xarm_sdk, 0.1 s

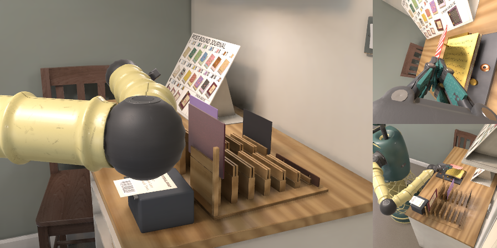R 580 248 145, 19 88 -43, 8 -45 -89, 1. Base. Camera 505 -993 463, 17 93 -31, 98 -18 0
arm.set_servo_cartesian([580.0, 248.4, 145.0, -115.7, -8.6, -7.8])
arm.set_gripper_position(6)
base.move(0.0, 0.0, 0.0)

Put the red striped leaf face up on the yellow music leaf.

arm.set_servo_cartesian([579.7, 249.0, 135.9, -115.7, -8.6, -7.8])
arm.set_gripper_position(2)
base.move(0.1, 0.1, 0.0)
